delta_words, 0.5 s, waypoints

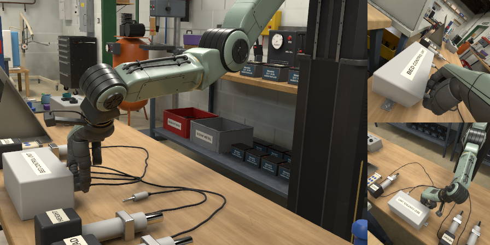R -216 347 869, -1 100 0, -41 0 91, 10, tips 18 41 148, 31 71 150, 7 70 149, -13 50 70. Base. Camera 397, 1 23 97, 100 -3 0

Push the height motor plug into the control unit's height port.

R left 1 up 1 tipaway 0 open 18t502490500i500509500m501510500r500498509 B499500500
